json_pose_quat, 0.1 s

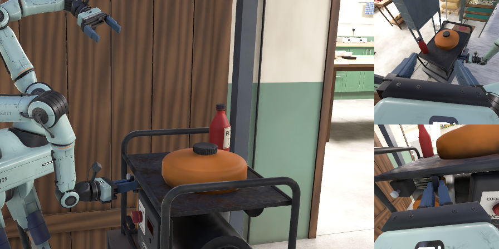R 405 134 808, 53 85 0, 85 -53 0, 15. L 135 367 1291, 86 -9 -51, -28 -91 -32, 94. Camera 1278 -1197 1405, -44 87 -23, 89 46 3
{"right": {"position": [0.405, 0.134, 0.808], "rotation": [0.344, -0.620, -0.342, -0.617], "gripper": 0.015}, "left": {"position": [0.135, 0.367, 1.291], "rotation": [0.067, -0.843, 0.207, -0.491], "gripper": 0.094}}

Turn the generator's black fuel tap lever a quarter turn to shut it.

{"right": {"position": [0.409, 0.133, 0.807], "rotation": [0.373, -0.628, -0.312, -0.607], "gripper": 0.000}, "left": {"position": [0.136, 0.368, 1.291]}}
